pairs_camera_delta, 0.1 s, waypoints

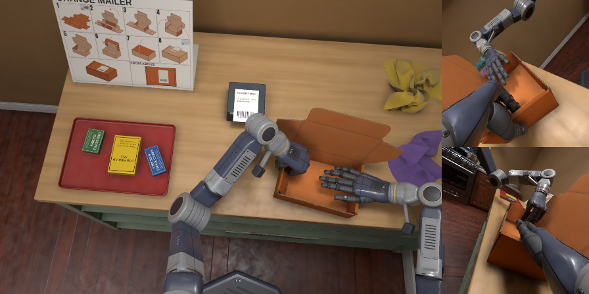R 380 157 1080, -36 34 87, -85 -49 -16, 27, tips 53 105 74, 27 143 97, 5 150 106, -18 144 97, -40 123 84. L 214 75 1078, 4 35 93, -93 -32 16, 23, tips 15 -10 125, 21 -45 124, 4 -50 125, -13 -50 122, -27 -49 110. Base. Camera 1941, 1 -35 -94

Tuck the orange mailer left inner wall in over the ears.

R: position x=-1 y=+5 z=+8 rotation rx=-0.2 ry=-0.2 rz=-0.2 thumb thumb_x=+1 thumb_y=-1 thumb_z=+0 index index_x=+0 index_y=+0 index_z=+0 middle middle_x=+0 middle_y=+3 middle_z=-4 ring ring_x=+0 ring_y=+0 ring_z=+0 little little_x=+0 little_y=+0 little_z=+0 | L: position x=-2 y=+2 z=+5 rotation rx=-0.4 ry=-0.1 rz=+0.1 grip=-15 thumb thumb_x=+0 thumb_y=-16 thumb_z=-2 index index_x=+0 index_y=+0 index_z=+0 middle middle_x=+0 middle_y=+2 middle_z=-1 ring ring_x=+1 ring_y=+1 ring_z=-1 little little_x=+0 little_y=-1 little_z=+0 | base forward=+0 left=+0 turn_left=+0.0
